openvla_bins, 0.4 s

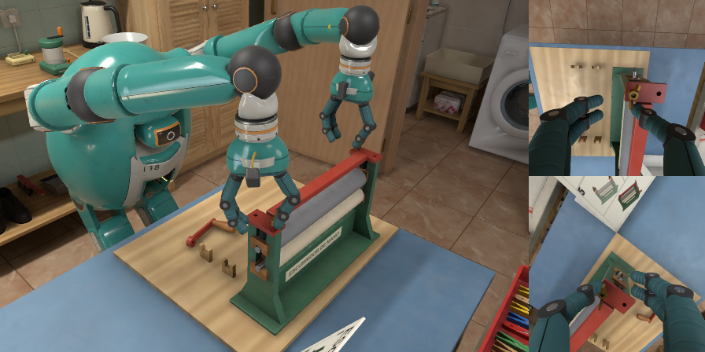R -6 70 679, 3 88 48, -100 2 3, 38, tips 0 -29 146, 12 27 146, -12 27 146. L 176 -83 928, -1 85 53, 75 36 -56, 38, tips 0 28 146, 12 -27 146, -12 -27 146. Base. Camera 671, 3 -85 -53

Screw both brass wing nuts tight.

123 115 150 128 128 128 76 128 128 128 128 128 128 128 128 128 139 117 148 128 128 128 76 128 128 128 128 128 128 128 128 128 128 128 128
